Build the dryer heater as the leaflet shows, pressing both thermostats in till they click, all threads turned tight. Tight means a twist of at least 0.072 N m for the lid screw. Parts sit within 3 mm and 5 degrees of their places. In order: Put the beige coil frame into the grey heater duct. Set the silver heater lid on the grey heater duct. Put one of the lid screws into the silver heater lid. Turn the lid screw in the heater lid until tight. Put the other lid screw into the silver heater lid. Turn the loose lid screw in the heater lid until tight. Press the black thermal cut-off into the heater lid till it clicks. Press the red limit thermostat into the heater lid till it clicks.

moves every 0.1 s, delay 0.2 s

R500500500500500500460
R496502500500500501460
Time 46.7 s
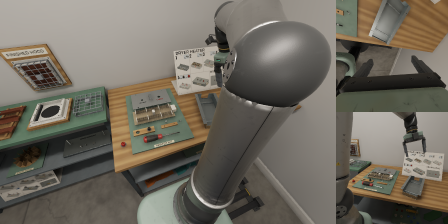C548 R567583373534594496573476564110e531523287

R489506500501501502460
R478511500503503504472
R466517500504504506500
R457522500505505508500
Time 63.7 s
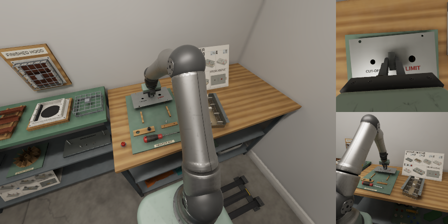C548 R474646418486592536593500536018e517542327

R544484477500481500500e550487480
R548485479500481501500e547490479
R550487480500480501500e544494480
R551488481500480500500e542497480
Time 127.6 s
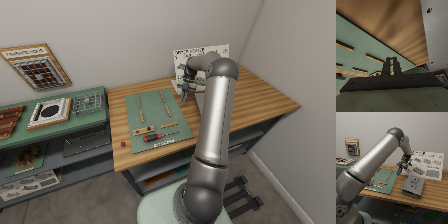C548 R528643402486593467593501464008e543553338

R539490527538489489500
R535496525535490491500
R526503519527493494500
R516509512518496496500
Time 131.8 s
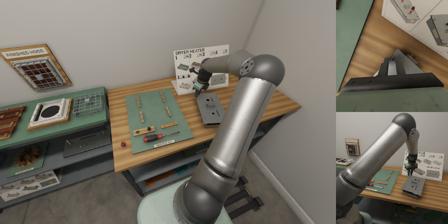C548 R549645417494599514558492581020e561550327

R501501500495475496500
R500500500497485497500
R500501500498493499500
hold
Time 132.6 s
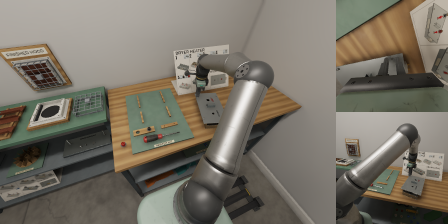C548 R549645417500600500507500600020e562556333

hold
hold
R500503500
R501505500
R501507500
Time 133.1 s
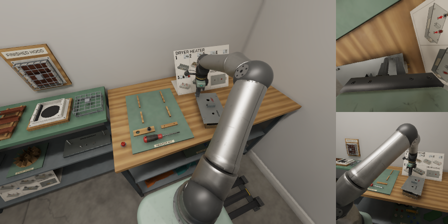C548 R549645417500600500507500600020e562557333

R500506500501504501487e505502500
R500504500501523501500e499499500
R500501500500543500500e490495501
R499500500500551500500
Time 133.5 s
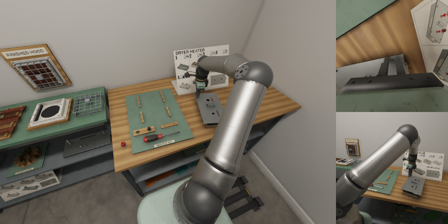C548 R549647417500600500510500600020e563557333

R500499500500552500500
R500500500499553500500
R499500501500553500500
R500500501500554500500
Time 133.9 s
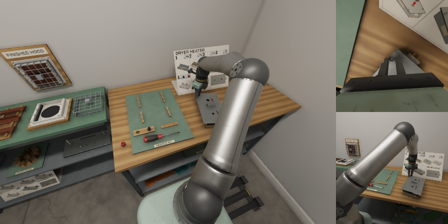C548 R549648417500600500579500561008e556554334

R500500501500553500497
R500500501500553500500e488496501
R500500501500553500500
R500500501500554500500
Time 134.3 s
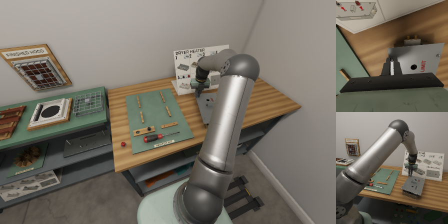C548 R549648417500600500599500485008e549552335

R500500501500553500500
R500500501500553500500
R501500500500553500500
R501500500500553500500e488499501
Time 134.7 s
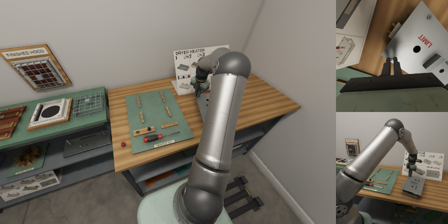C548 R549648417499600500558500418008e543551336

R501500500500553499500
R501500500500553499500
R501500500500554500500
R501500500500554500500
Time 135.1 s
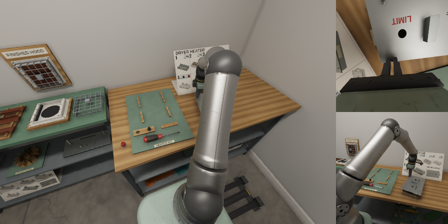C548 R549648417500600500480500402008e536550336

R501500499499553500500e488501502
R501500499499553500500
R500500499500549500500
R500500499500530499500
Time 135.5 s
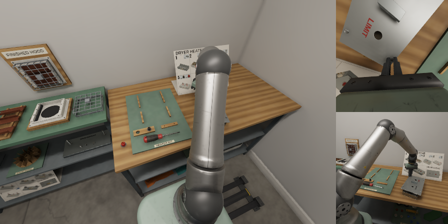C548 R549648417499600500415499447008e530551337

R500500499499511500500
hold
hold
R500500499500477499509
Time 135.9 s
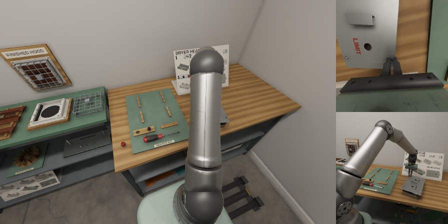C548 R549648417499600500402499482008e528551338

R500500499500456499500
R500500499500449500500
R500500500500448500500e517499498
R500500500500448500500
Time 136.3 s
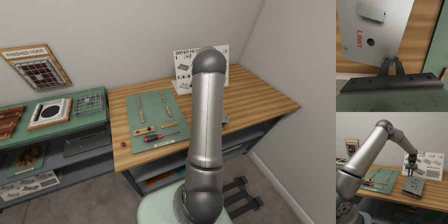C548 R549648417500600500417500444017e531550337

R500500500500449500500
R500500500500449500500
R500500500500449500500
R500500500500449500500
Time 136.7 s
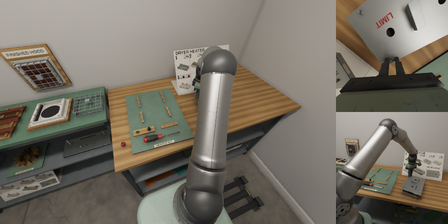C548 R549648417500600500481500402017e538550336

R500500500500449500500e517502498
R500500500500449500500
R500500500500449500500
R499500500500449500500
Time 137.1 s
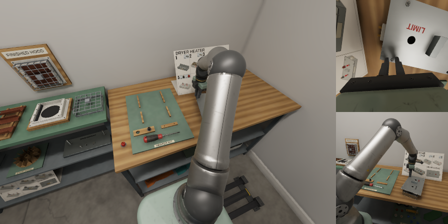C548 R549648417500600500556500417017e545551335

R500500500500449500500
R501500500500448500500
R500500500500448500500e517505499
R500500500500449500500
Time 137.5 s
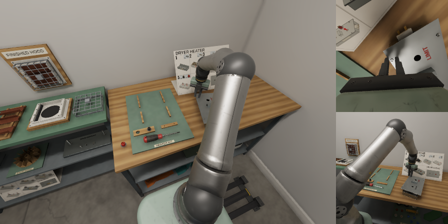C548 R549648417500600500596500471017e549552335

R500500500500449500500
R500500500500449500500
R500501500500449500500
R500500500500449500500e516507499
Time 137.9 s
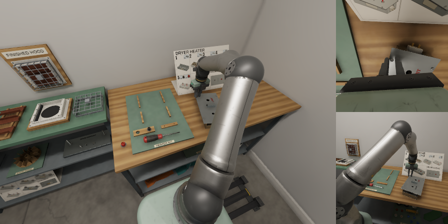C548 R549648417500600500583500555017e557554334

R500500500500449500500
R501501500501449500500
R499500500501448500500
R500500500500448500500
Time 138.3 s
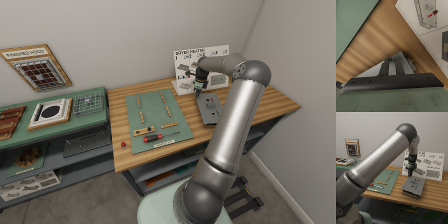C548 R549648417500600500530500595017e562557334

R500500500500449500500e515512500
R500500500500449500500
R500500500500449500500
R500500500500449500500
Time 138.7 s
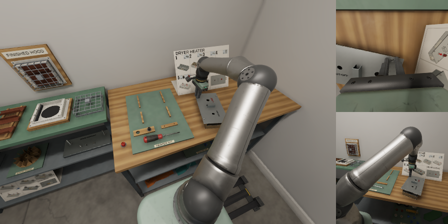C548 R549648417500600500446500584017e569562333

R501500500500456500490
R500500500500492500500
R500501500500531500500e496495500
R500501500500548500500
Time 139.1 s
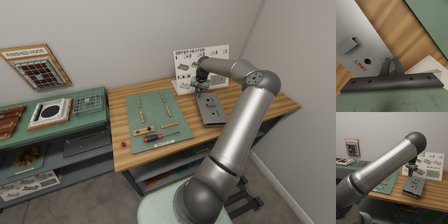C548 R549647417500600500406500534008e572564333

R500501500500551500497
R500501500500552500500
R500501500500552500500
R500501500500551500500e487493501
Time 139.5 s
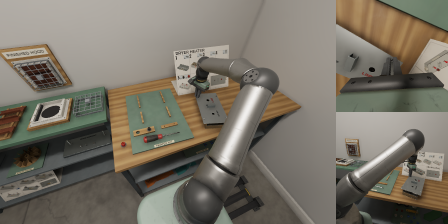C548 R549648417500600500450500587007e567560333

R500501500499551500500
R500501500499552500500
R500501500500551500500
R500501500500551500500
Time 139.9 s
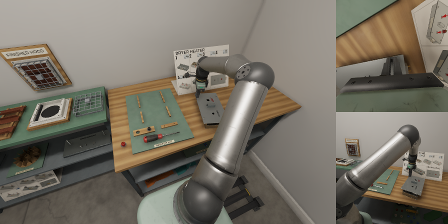C548 R549648417500600500526500597007e561556334

R500501500500551500500e488495501
R500501500499551500500
R500501500499551500500
R500501500500551500500
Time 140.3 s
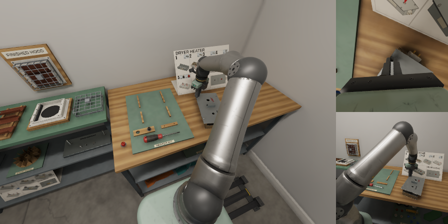C548 R549648417500600501581500559007e557554334

R500501500500552500500
R500501500500552500500
R500501500500551500500e488497502
R500501500499551500500
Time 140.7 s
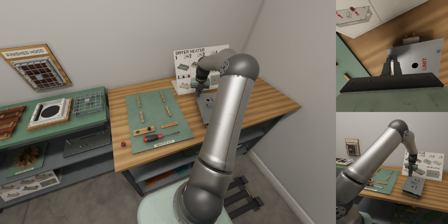C548 R549647417500600500597500475007e548551335

R500501500499551500500
R499501500500551500500
R499501500500551500500
R499501500500551500500
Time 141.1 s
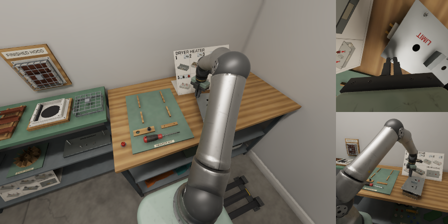C548 R549648417500600500559500420007e544551335

R500501500500551500500e489499502
R500501500500551500500
R499501500500551500500
R499501500500552500500
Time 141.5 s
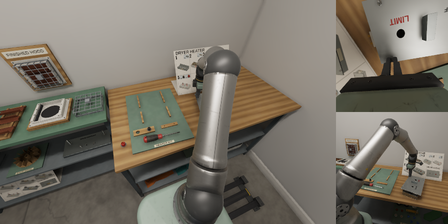C548 R549648417500600500476500403007e537550336

R499501500500552500500
R499501500500551500500
R500501500500547500500
R500501500500530500500e496501501
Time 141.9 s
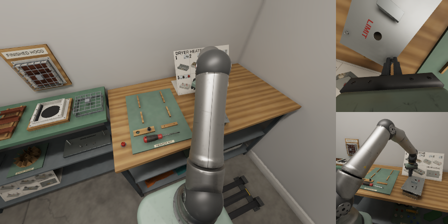C548 R549648417500600500415500448007e530551337

hold
hold
hold
R500501500500477500509
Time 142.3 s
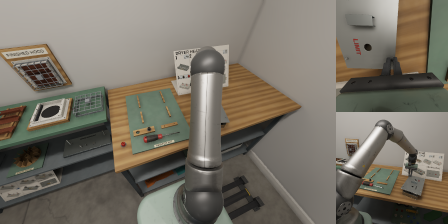C548 R549648417500600500402500482007e528551338

R500501500500456500500
R500501500500448500500
R500499500500447500500
R500499500500448500500
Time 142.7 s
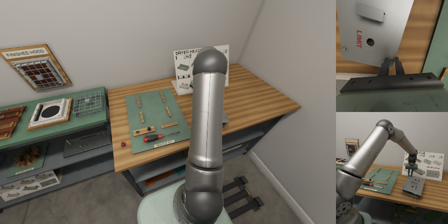C548 R549648417500600500417500444016e532550337

R500500500500448500500
R500500500500448500500
R500500500500448500500e517501498
R500500500500448500500
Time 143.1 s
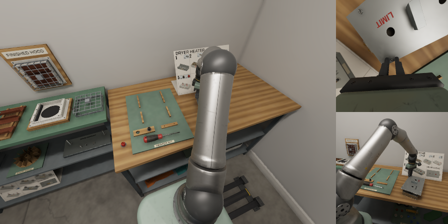C548 R549648417500600500483500401016e538550336

R501500500500448500500
R500500500500448500500
R500500500500448500500
R500500500500449500500
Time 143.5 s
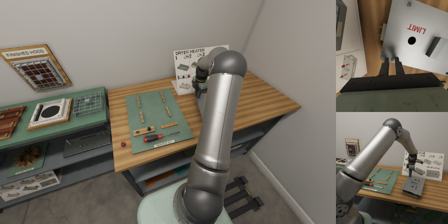C548 R549648417500600500558500419016e545551335

R500500500500449500500e517504498
R500500500500448500500
R500501500500448500500
R500501500500448500500
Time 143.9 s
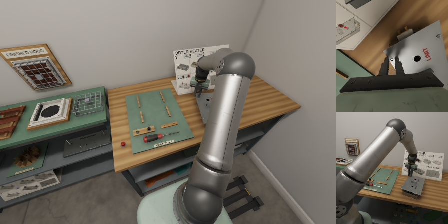C548 R549648417500600500596500473016e549552334

R500500500500448500500
R500500500500448500500e516507499
R500500500500448500500
R501500500500448500500
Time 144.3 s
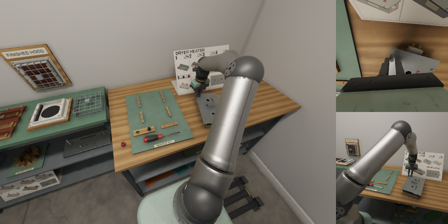C548 R549648417500600500581500558016e557555334

R500500500500448500500
R500500500501448500500
R500500500501448500500e516509499
R500501500500448500500
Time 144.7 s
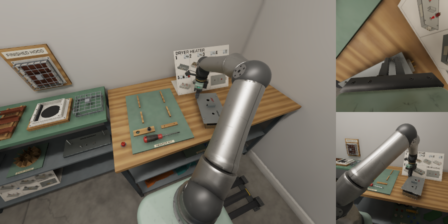C548 R549648417500600500516500599016e563557333

R500500500500449500500
R499500500500449500500
R500500500500448500500
R500501500500448500500e515513500
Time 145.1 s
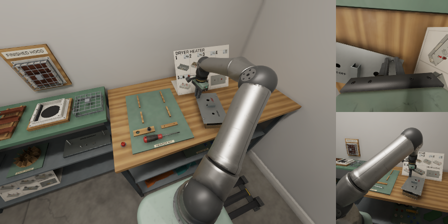C548 R549648417500600500441500581016e569562333

R500500500500455500490
R500500500500492500500
R500500500500531500500
R500500500500549500500
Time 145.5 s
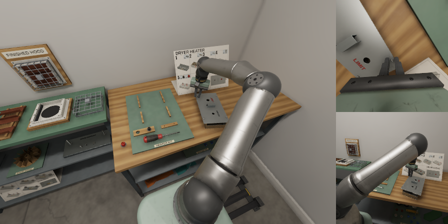C548 R549648417500600500404500528008e573565333

R500500500500552500497
R500500500500552500500e488491500
R500500500500552500500
R500500500500552500500
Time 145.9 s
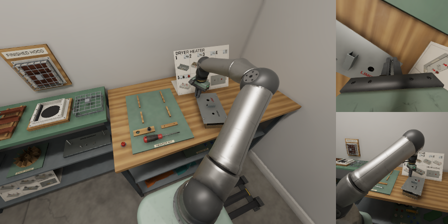C548 R549648417499600500445500584008e568561333

R500500500500552500500
R500500500499552500500e487493501
R500500500499552500500
R500500500499552500500
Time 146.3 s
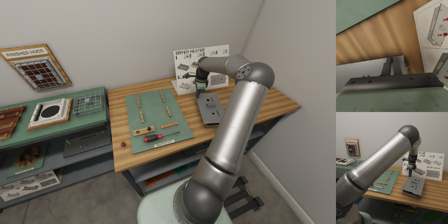C548 R549648417499600501512499599008e563557333

R500500500500552500500
R500500500500552500500
R500500499499552500500e487495501
R500500499499551500500
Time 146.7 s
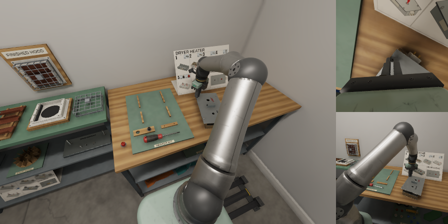C548 R549648417499600501585500553008e555554334

R500500499499551500500
R500500499499552500500
R500500499500552500500
R499500499500552500500e488497501
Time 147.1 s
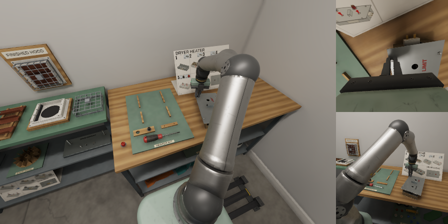C548 R549648417499600500598501478008e549552335

R499500499499552500500
R499500500499552500500
R499500500499552500500
R499500500500551500500
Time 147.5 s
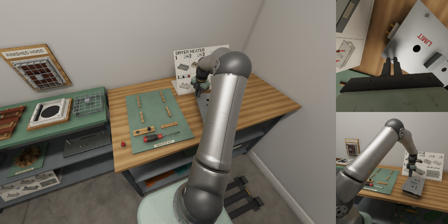C548 R549648417500600500553501415008e543551335

R499500500500551500500
R499500500500552500500e488499502
R499500500500552500500
R499500500500551501500
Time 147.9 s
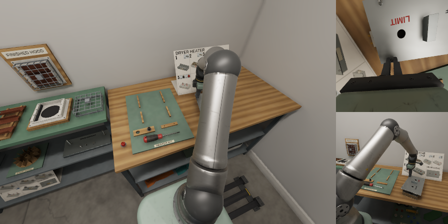C548 R549648417500600500477500403008e536550336

R499500500500552500500
R499500500500552500500
R499500500500548500500
R499500500500530500500
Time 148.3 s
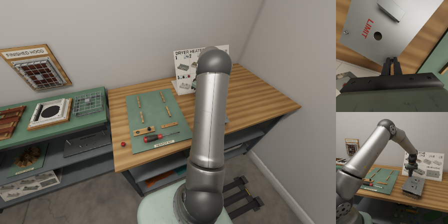C548 R549648417500600500415500448008e530551337

hold
hold
hold
R499500500500478500509
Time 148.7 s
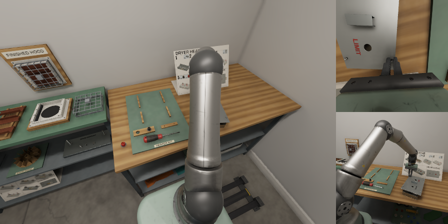C548 R549648417500600500402500482008e527551338

R499500500500456500500e516498498
R501499500500447500500
R502499500500447500500
R500500500500448500500
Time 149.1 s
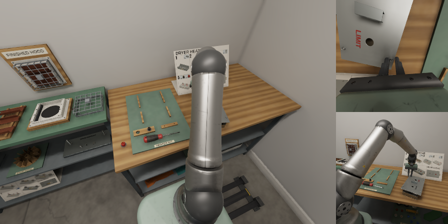C548 R549648417500600500418500443017e532550337

R500501500500448500500
R500500500500448500500
R500500500500448500500
R500500500500447500500e518502498
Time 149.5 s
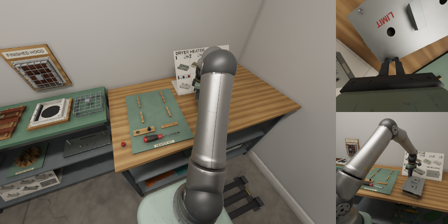C548 R549648417500600501474501403017e537550336

R500501500500447500500
R501500500500448500500
R500500500500448500500
R500500500500448500500
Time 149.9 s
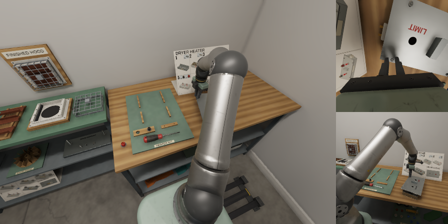C548 R549648417500600501559501419017e545551335

R500500500500448500500
R500500500500448500500e516505499
R500500500500448500500
R500500500500448500500
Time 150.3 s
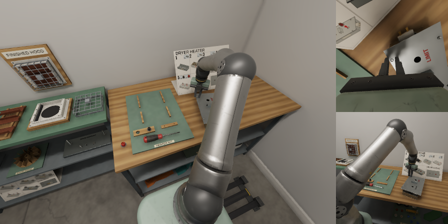C548 R549648417500600500599500486017e551552334

R500500500500448500500
R500500500500448500500e516507499
R500500500500447500500
R500500500501448500500
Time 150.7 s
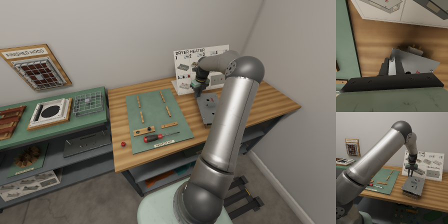C548 R549648417499600500585500552017e556554334

R500501500501448500500
R500500500500448500500e515509499
R500500500500448499500
R500500500500448500500
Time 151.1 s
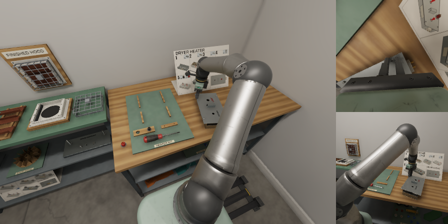C548 R549648417499600500523500597017e562557333

R499500500500448500500
R500501500500448500500e515511500
R500500500500448500500
R501500500500447500500
